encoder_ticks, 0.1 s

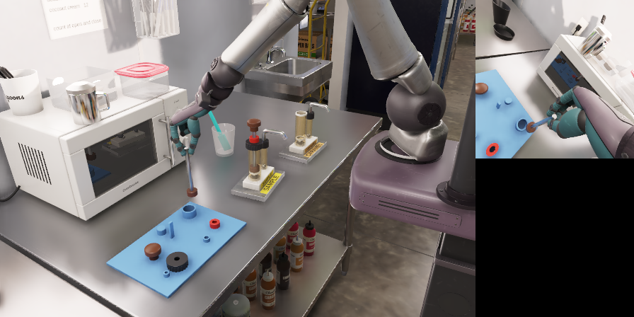R joints -37 34 -32 106 -107 -18 114, 575 137 201, 0 0 -100, 96 28 0, 2, tips 14 38 125, 25 55 126, 6 55 125, -10 43 56, -22 42 51. Torso joints 811. Base. Camera -24 889 660, 45 -76 -46, -87 -50 -3
1622,2432,1683,3253,827,1838,3343,2,14,38,125,25,55,126,6,55,125,-10,43,56,-22,42,51,811,0,0,2048

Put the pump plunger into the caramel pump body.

1673,2393,1641,3261,772,1789,3356,0,16,48,121,22,47,123,6,51,123,-10,43,56,-22,42,51,811,0,0,2048
